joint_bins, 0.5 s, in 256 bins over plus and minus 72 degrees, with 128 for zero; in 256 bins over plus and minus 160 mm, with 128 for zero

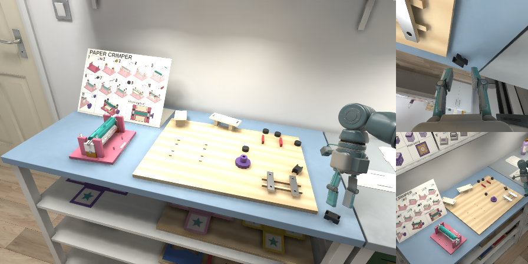R joints 48 83 135 133 18 -103 23, 539 -433 58, 0 44 -90, -93 -32 -16, 39. Torso joints 635. Base. Camera 835 96 529, 17 -84 -52, -97 -23 5

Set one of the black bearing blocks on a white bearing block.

123 130 118 118 115 137 101 104 128 128 128 128
